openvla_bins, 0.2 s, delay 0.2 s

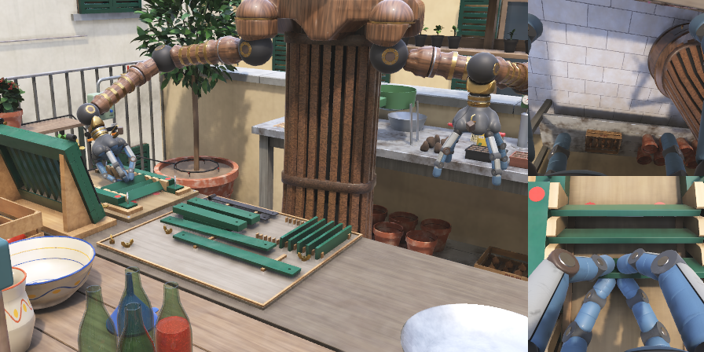R -501 11 2121, 52 85 -12, -85 51 -11, 13, tips 0 -16 178, 16 -1 177, -1 16 178, -16 1 178. L 587 -23 1657, 0 95 31, -95 9 -29, 195, tips 0 110 179, 110 0 179, 0 -110 179, -110 0 179. Base. Camera 728, 1 -95 -31

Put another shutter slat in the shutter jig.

129 129 128 128 128 128 0 128 128 128 128 128 128 128 128 128 128 128 128 128 128 128 128 128 128 255 128 128 128 128 128 128 128 128 128 128 128 128 128 128 128
